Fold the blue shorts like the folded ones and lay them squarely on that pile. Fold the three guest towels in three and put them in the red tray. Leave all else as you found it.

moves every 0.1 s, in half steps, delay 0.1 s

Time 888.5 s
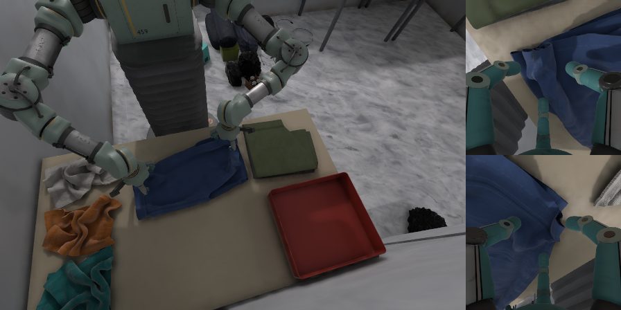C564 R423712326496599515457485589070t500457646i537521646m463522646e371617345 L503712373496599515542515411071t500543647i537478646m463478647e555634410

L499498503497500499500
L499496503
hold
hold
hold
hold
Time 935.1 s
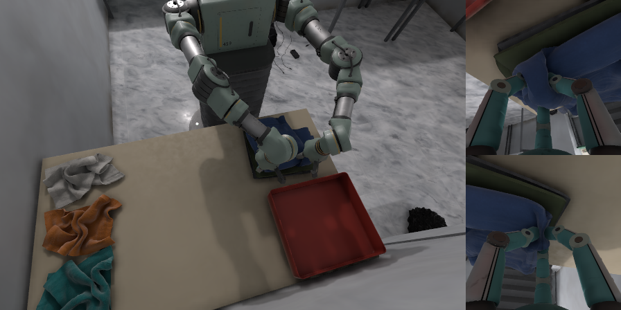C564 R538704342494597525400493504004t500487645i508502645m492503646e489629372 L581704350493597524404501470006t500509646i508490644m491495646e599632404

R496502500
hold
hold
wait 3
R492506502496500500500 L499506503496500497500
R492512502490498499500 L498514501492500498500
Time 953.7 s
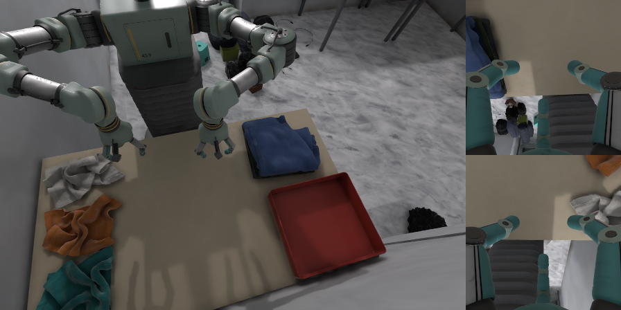C564 R420674339500600500403500526075t500455647i540523647m461523646e355596357 L492674343500600500425500434075t500546647i539478646m461477647e539613395

hold
R496500502t500506500i495497500m505497500
R487504500500498500500t500512500i489494500m510494500
R474514498500496500500m510494500
R461522496500494500500t500504499i495497499m505497499
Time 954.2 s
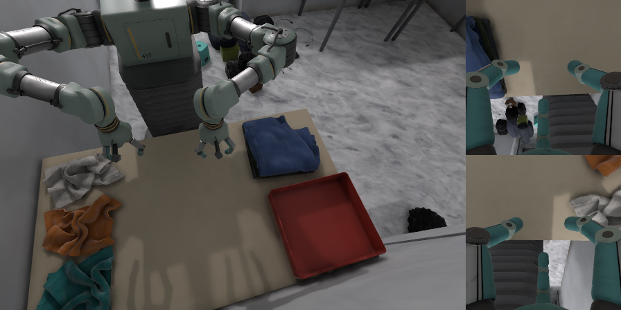C564 R419675339500600500403500525061t500462647i534519647m466520646e354596357 L492674343500600500425500434075t500546647i539478646m461477647e539613395

R449532494500492500500t500513496i484491495m516491495
R441540491500492500500t500503499i497498499m503498499
R439546492500490500500t500509498i489494497m510494497
R442552493500490500500t500495502i506503502m495503503
R446556493498490501500i505503502
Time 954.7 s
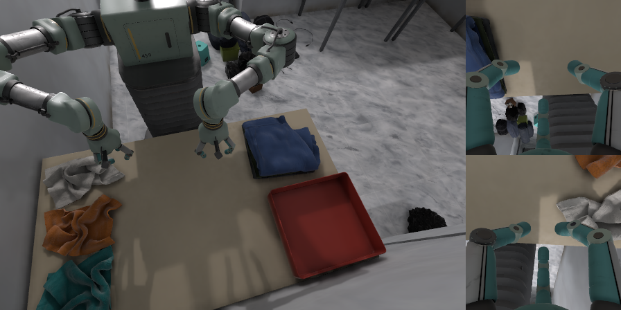C564 R407683337500600500402500519037t500473645i522513644m477513644e345601358 L492674343500600500425500434075t500546647i539478646m461477647e539613395

R451558495498490501500
R460558497498490501500
R465560499500490500500e477552495
R470564500500492500500e480556493
R475568500
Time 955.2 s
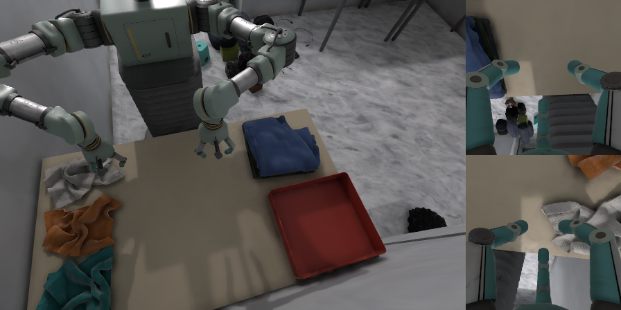C564 R398697335500600500401500511049t500467646i528516646m472516647e337610358 L492674343500600500425500434075t500546647i539478646m461477647e539613395

R478572501500496500500
R482572501e495554491
R487564500e492560493
R491552500498498501500
R495536503
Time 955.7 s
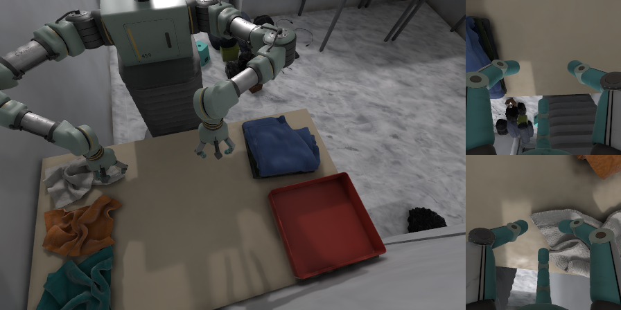C564 R393713335500600501400500509049t500467646i528516646m472516647e334622357 L492674343500600500425500434075t500546647i539478646m461477647e539614395

R497524504
R500512504
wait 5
R503496501
hold
hold
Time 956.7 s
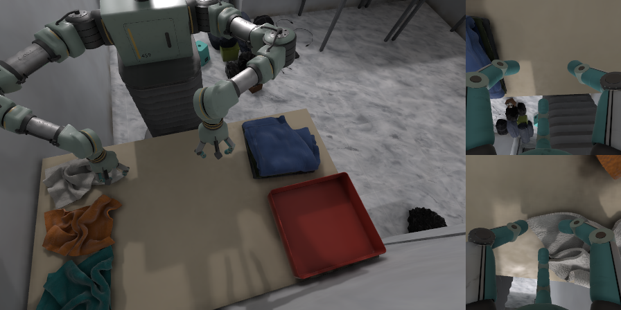C564 R393718335500600500400500508049t500467646i528516646m472516647e334626356 L492674343500600500425500434075t500546647i539478646m461477647e539613395

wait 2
R501500502
R501502502
R501504502
R499506503
R499506503
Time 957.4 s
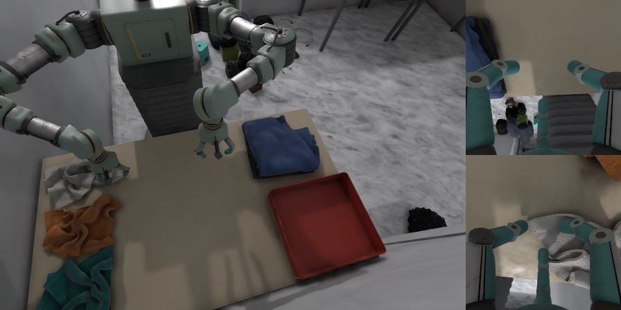C564 R393718335500600500400500508049t500467646i528516646m472516647e334627356 L492674343500600500425500434075t500546647i539478646m461477647e539613395

R500506504
R502506504
R502506504m499500500
hold
R499504503
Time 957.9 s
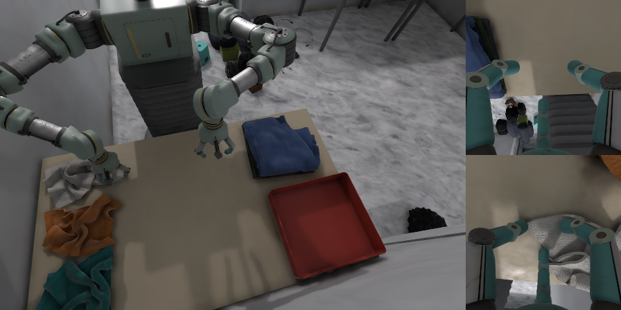C564 R393719335499600500400499508049t500467646i528516646m472517646e335627356 L492674343500600500425500434075t500546647i539478646m461477647e539613395

hold
Ri501500501m498500500
hold
Rt500504501i498499501m502498501
Rt500504500i497498500
Rt500505500i497498500m503498500
Rt500506500i496497500m504497500
Rm504497500
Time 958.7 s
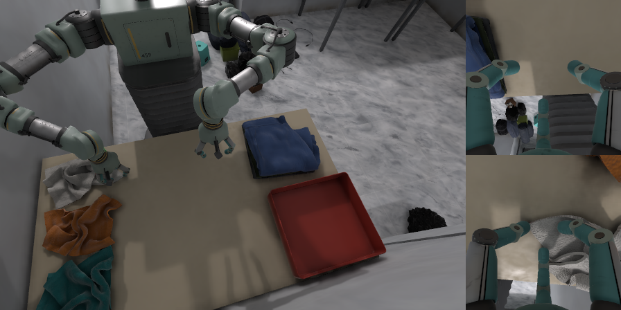C564 R393719335499600499400499508045t500471647i527516646m473516647e335627356 L492674343500600500425500434075t500546647i539478646m461477647e539613395

Rt500505500i497498500
Rt500505500i497498501m503498501
Rt500505500i497498501m504498501
Rt500505500i497498500m504498500
Rt500505500i496497500m504497500
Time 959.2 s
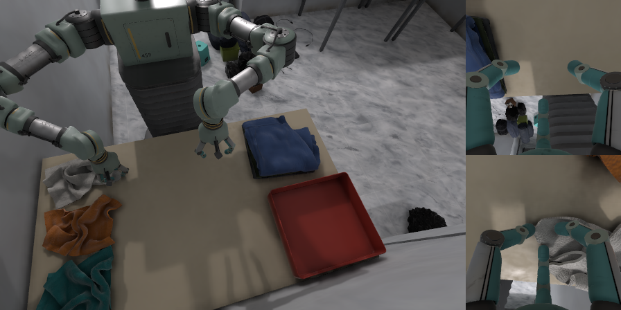C564 R393719335499600500400499508032t500479647i522513646m478513647e335627356 L492674343500600500425500434075t500546647i539478646m461477647e539613395

Rt500505500i496497500m504497500
Rt500505500m504497500
Rt500505500i496498500m504498500
Rt500505500i496498500m504498500
Rt500505500
